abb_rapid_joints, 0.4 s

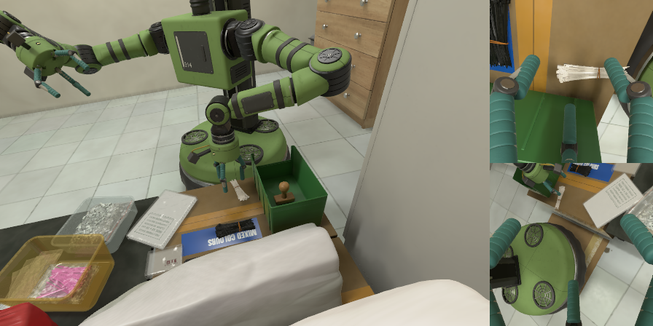R joints 80 38 -51 84 -61 90 -44, 493 -75 655, -13 76 -63, 99 13 -4, 102. L joints 71 73 -93 131 -114 77 54, 359 277 352, 9 3 -100, -13 -99 -4, 73. Torso joints 227. Camera 740 648 834, -62 -48 -62, -55 83 -10
T_ROB_R: MoveAbsJ [80.3,38.3,-51.2,84.5,-60.5,89.8,-44.4], vmax, fine, tool0;
T_ROB_R: g_MoveTo 101.9;
T_ROB_L: MoveAbsJ [70.8,72.8,-92.6,131.2,-113.9,76.9,54.1], vmax, fine, tool0;
T_ROB_L: g_MoveTo 72.8;
Set_torso [227.0];

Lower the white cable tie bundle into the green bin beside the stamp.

T_ROB_R: MoveAbsJ [80.5,38.2,-51.2,84.4,-60.4,89.9,-44.3], vmax, fine, tool0;
T_ROB_L: MoveAbsJ [65.9,70.0,-97.5,128.0,-115.9,72.0,55.6], vmax, fine, tool0;
Set_torso [225.8];
